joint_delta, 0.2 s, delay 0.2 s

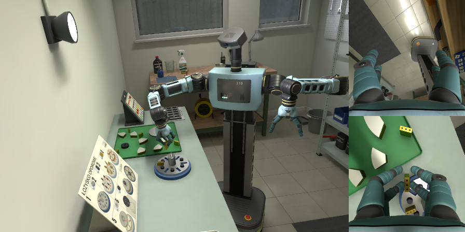R joints 76 58 -80 93 -87 105 124, 430 -306 101, -34 -1 -94, -3 100 0, 15, tips 19 -16 131, 19 15 131, -19 12 129, -19 -11 129. L joints 139 86 -124 135 -77 98 -41, 331 300 208, 0 0 -100, 0 -100 0, 112, tips 19 66 131, 19 -66 131, -19 -66 131, -19 66 131. Torso joints 728. Base. Camera 1500 289 783, -82 -41 -40, -41 91 -8

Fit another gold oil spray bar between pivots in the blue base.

R501376494427517487607501i500500500m500487494r500513494 L500501500501501501500500 B500500500
